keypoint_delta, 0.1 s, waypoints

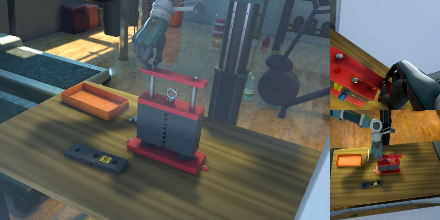R -14 319 793, -1 100 1, -48 0 -88, 5, tips 18 32 106, 18 61 108, 7 45 63, -10 41 56, -22 42 51. Base. Camera 1395, 4 49 87, 100 -7 0

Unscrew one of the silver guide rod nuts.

R500501499517499495487499507t500495500i499505500m500500504r500500502l501499501 B500500500
